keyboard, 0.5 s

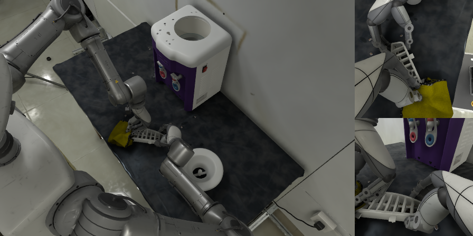R -66 1059 546, -55 82 18, 31 0 95, 39, tips 14 22 134, 26 78 135, 7 75 136, -11 72 132. L -186 1036 561, -59 78 -21, -80 -58 13, 2, tips 16 -35 136, 26 -52 135, 9 -53 136, -11 -51 131. Base. Camera 1088, 1 85 52, 100 -1 0

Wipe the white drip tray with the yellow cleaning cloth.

R> x15 L> a6 r1 w2 x2
